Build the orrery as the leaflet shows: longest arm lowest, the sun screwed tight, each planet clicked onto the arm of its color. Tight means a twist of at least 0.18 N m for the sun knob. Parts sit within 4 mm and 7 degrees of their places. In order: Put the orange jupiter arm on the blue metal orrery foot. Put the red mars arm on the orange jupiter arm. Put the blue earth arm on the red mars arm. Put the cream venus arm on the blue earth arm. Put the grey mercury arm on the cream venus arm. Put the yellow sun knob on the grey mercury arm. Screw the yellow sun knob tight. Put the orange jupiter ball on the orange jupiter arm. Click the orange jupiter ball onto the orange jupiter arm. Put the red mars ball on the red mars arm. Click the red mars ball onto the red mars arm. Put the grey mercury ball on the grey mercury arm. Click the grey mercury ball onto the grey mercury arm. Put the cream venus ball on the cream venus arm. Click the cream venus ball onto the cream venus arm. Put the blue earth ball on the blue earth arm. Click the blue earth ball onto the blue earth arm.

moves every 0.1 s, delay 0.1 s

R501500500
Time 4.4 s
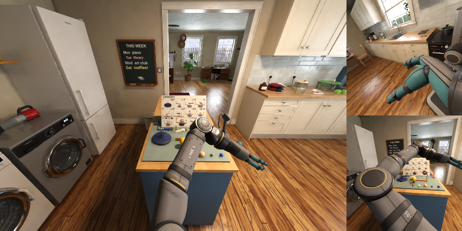C530 R572586326582548532530511405080t513490603i520589604m505590605e495590268 E517529

hold
Ri501500500
Rm501500500
Ri502500500m502500500
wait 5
R502499500
R502495501500497501500
R502489503500493502500
R502480504499487504500
R503471506499480505500e509474477
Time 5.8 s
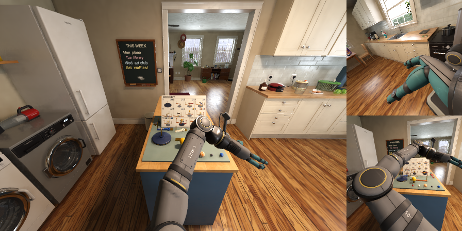C530 R572585326580549535533512406080t513490603i520589604m505590605e495589267 E517529

R506464507498474506500e514466469
R510458508498469507500e521460463
R516456510496464507500e529457461
R523456513495460506500e538455460
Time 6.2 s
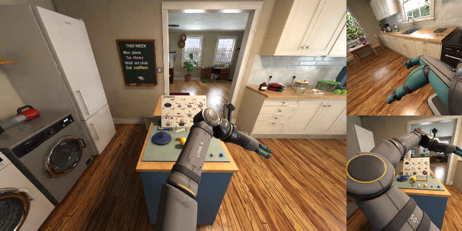C530 R573574329566554553555513418080t513490603i520589604m505590605e499581260 E517529

R531461517494457505500e549455461
R539470522492455503500e559456465
R546483530491454501500e569461473
R550500539489454498500e576467483
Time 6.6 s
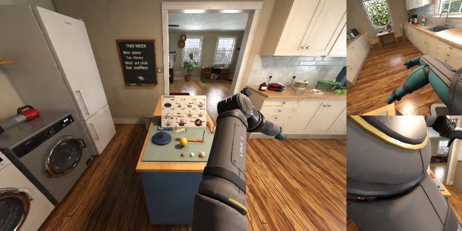C530 R580563334535561571585512448080t513490603i520589604m505590605e511567249 E517529

R551519549487454496500e580474495
R547539558486455494500e581483508
R539557566484455491500
R529574570484456489500
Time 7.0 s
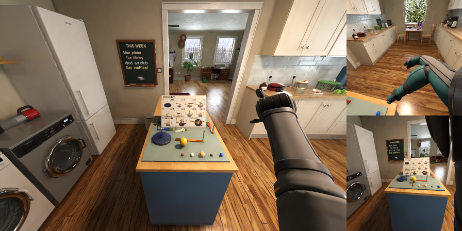C530 R593568348503571571599505491080t513490603i520589604m505590605e534558245 E517529

R516587571483458487500e563508540
R505596568484459486500e553514546
R493600562484462486500e542519549
R484599554485464486500e532522549
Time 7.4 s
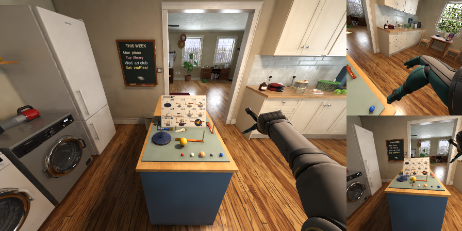C530 R598592368485583554594495534080t513490603i520589604m505590605e555559255 E517529

R479593545487468486500e524523545
R477582535489472487500e516522539
R478569526492477489500e511519532
R482552518494482492500e506515524
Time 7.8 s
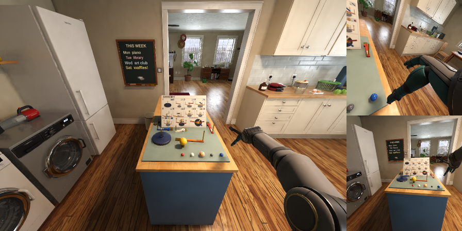C530 R592620381482592536577490563080t513490603i520589604m505590605e564565269 E517529

R487534510496488495500
R494519505
hold
hold
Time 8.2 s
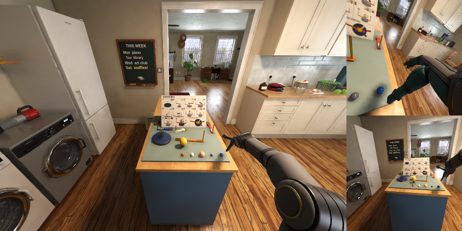C530 R588631384483594530567489573080t513490603i520589604m505590605e565569275 E517529

R500500500
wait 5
R501499500
hold
hold
hold
R499500494
R497500487
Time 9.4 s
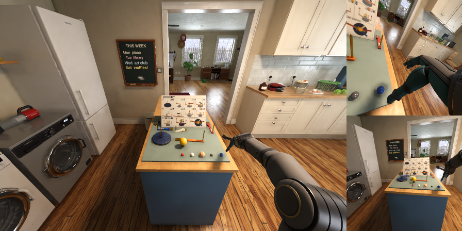C530 R588631384483594530567489573080t513490603i520589604m505590605e565569275 E517529

R494499476
R491500469
R491500469
R493500474
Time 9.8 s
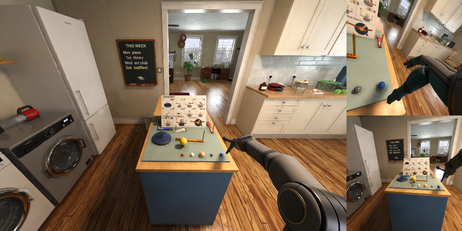C530 R587631379483594530567489573080t513490603i520589604m505590605e563566271 E517529

R495500483
hold
hold
hold
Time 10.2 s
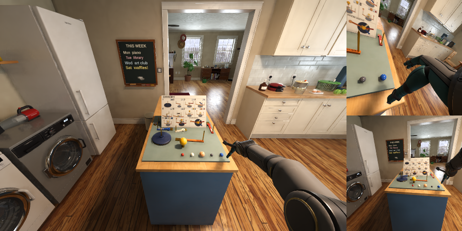C530 R585631373483594530567489573080t513490603i520589604m505590605e560563266 E517529

hold
B501500501
B507500506
R501500500 B520501516
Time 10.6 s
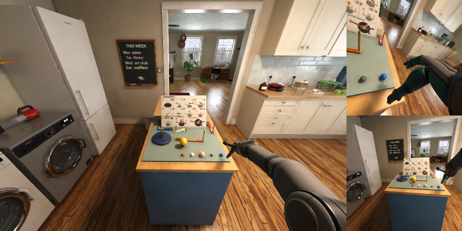C530 R585631372483594530567489573080t513490603i520589604m505590605e560563266 E517529

B535502528
B548503538
B558503546
B564504551
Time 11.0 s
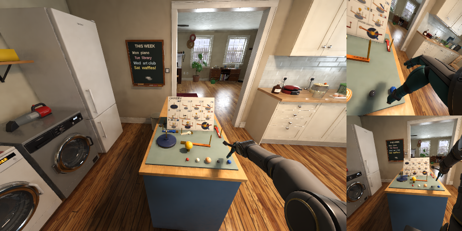C529 R585631372483594530567489573080t513490603i520589604m505590605e560563267 E517529

B566504553
B564505552
B559504547
B549503540
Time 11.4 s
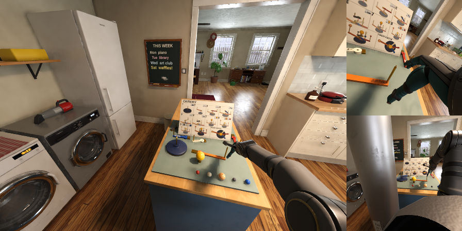C530 R584632372483594530567489573080t513490603i520589604m505590605e560563263 E517529

B536502529
B521501518
hold
hold
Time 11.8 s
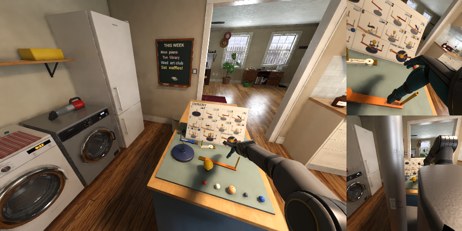C530 R585632372483594529567489573080t513490603i520589604m505590605e560563265 E517529

hold
hold
hold
R496501500499497500500t500504501i500492501m500495500
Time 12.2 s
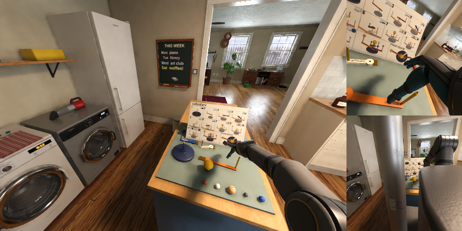C530 R585631372483594530567489573080t513490603i520589604m505590605e560563266 E517529

R490502501499494501500t500510501i500487501m500489500
R481503502497488501500t500511501i500486501m500488500
R474505503496483501500t500513500i500489500m500488500
R467505503496479502500t500511500i500491500m500488500
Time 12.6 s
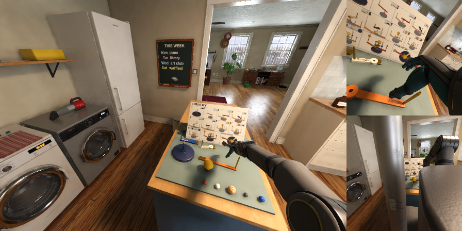C530 R581632372481594527562490578065t513500605i520575606m505579605e561563266 E517529

R463506504496476502500t500510500i500496500m500495500
R462506504495475502500t500506500i500497500m500495500
R462507504495475502500t500504500m500498500
R465509504495477503500t501513499i500493499m500493499
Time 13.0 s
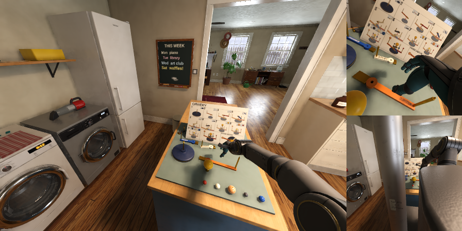C530 R570634373475595517542495591047t513510605i520569606m505570605e566565266 E517529

R469512504496481503500t500502500i500499500m500498500
R476516503498487502500t500498500
R482518502499493501500
R489515501
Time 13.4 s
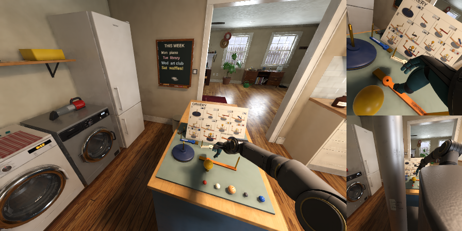C530 R560639374470595507523500597042t513513605i520567606m505567605e572569270 E517529

hold
hold
hold
hold
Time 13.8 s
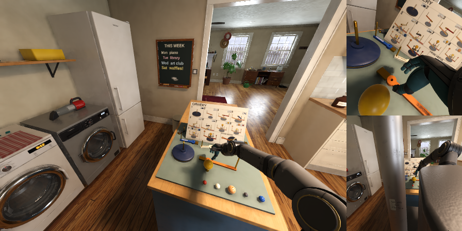C530 R559641374470595507523500597043t513511605i520567606m505567605e572570271 E517529

R500500500
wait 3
R499506502t500501500i500499500m500499500
R498513504
R496522507
R495528509
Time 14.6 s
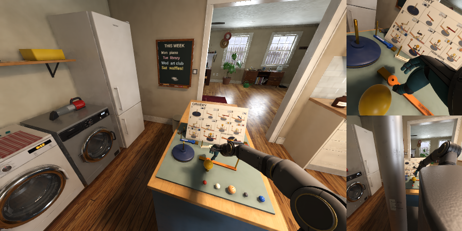C530 R559643375470595507523500597042t513512605i520567606m505567605e572570272 E517529

R494528509
R495526507
R496522504
R497518502
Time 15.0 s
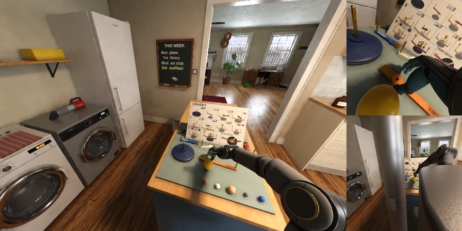C530 R557651377470595507523500597042t513512605i520567606m505567605e572573277 E517529

R498512501
hold
hold
Rt500503500i500497500m500497500
